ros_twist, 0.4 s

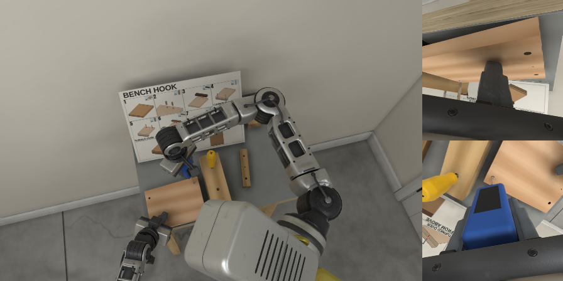R 437 -152 207, -8 -11 -99, -1 99 -11, 42. L 435 -12 41, 20 -70 -69, 96 27 1, 0. Base. Camera 120 143 1253, 26 -36 -90, -81 -58 0

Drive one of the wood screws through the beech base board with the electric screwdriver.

right_twist: {linear: {x: -0.002, y: 0.001, z: -0.003}, angular: {x: 0.00, y: 0.00, z: 0.00}}
right_gripper: {position: 0.032}
left_twist: {linear: {x: 0.000, y: 0.000, z: 0.000}, angular: {x: 0.00, y: 0.00, z: 0.00}}
left_gripper: {position: 0.000}
cmd_vel: {linear: {x: 0.000, y: 0.000}, angular: {z: 0.000}}
